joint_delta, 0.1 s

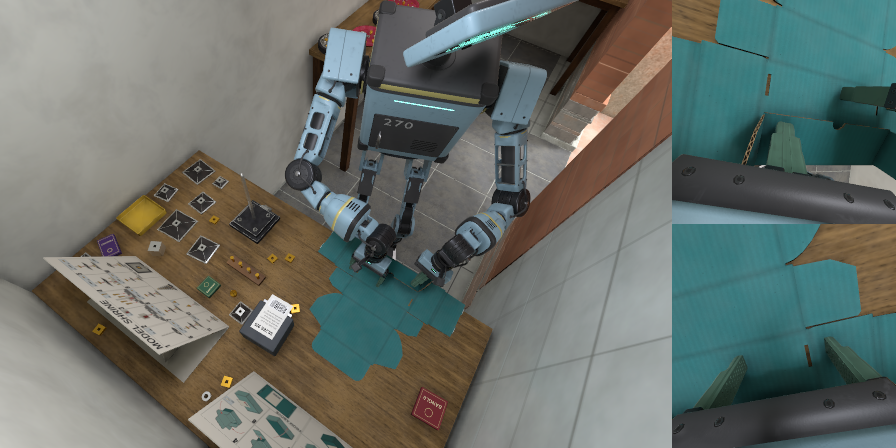R joints 72 16 -78 83 45 -87 90, 494 -66 16, 16 -7 -98, -42 -91 0, 98. L joints 47 25 -43 96 44 -76 16, 496 102 32, 24 -37 -90, -46 -85 23, 0. Torso joints 466. Base. Camera 958 -150 1116, -50 -4 -86, -17 98 6

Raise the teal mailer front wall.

R499493493482500501491501 L502498495488500491501500 T498 B500500500
